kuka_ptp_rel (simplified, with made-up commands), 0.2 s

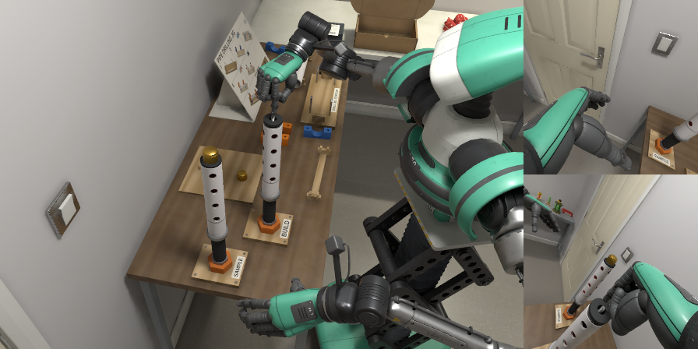R joints 57 58 -20 127 81 -78 22, 425 -147 470, 22 26 -94, 77 54 33, 0, tips 21 45 80, 17 47 124, 6 44 75, -10 40 66, -22 38 60. L joints 4 77 5 119 78 -47 65, 498 275 343, 23 -68 -70, -94 -34 2, 96, tips 15 12 123, 21 -106 124, 4 -106 125, -13 -107 122, -28 -104 102. Torso joints 344. Base. Camera 588 718 1114, -11 -70 -70, -99 14 1

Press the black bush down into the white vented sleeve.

R: PTP_REL {A1 -2.04, A2 0.23, A3 -0.29, A4 0.93, A5 -1.06, A6 1.55, A7 0.09}
L: PTP_REL {A1 -0.12, A2 0.02, A3 0.15, A4 0.16, A5 -0.11, A6 -0.04, A7 0.16}
